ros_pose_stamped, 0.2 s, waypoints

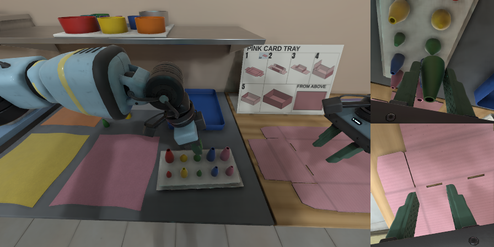R 412 -367 112, 1 1 -100, 100 1 1, 38. L 438 -28 84, 2 -35 -94, 100 9 -1, 31. Base. Head 2 44. Camera 216 2 391, 72 2 -70, 3 -100 0
right_pose: {position: {x: 0.4118, y: -0.3669, z: 0.1116}, orientation: {x: 0.703, y: 0.711, z: 0.005, w: 0.001}}
right_gripper: {position: 0.0378}
left_pose: {position: {x: 0.4384, y: -0.0276, z: 0.0838}, orientation: {x: 0.665, y: 0.725, z: -0.122, w: 0.129}}
left_gripper: {position: 0.0310}
base: {forward: 0.0000, left: 0.0000, turn_left: 0.000}
head: {pan: 0.029, tilt: 0.770}

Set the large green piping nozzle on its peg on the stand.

right_pose: {position: {x: 0.4116, y: -0.3668, z: 0.1118}, orientation: {x: 0.703, y: 0.711, z: 0.006, w: 0.002}}
left_pose: {position: {x: 0.4356, y: -0.0304, z: 0.0727}, orientation: {x: 0.661, y: 0.729, z: -0.120, w: 0.131}}
left_gripper: {position: 0.0265}
base: {forward: -0.0003, left: 0.0000, turn_left: 0.000}
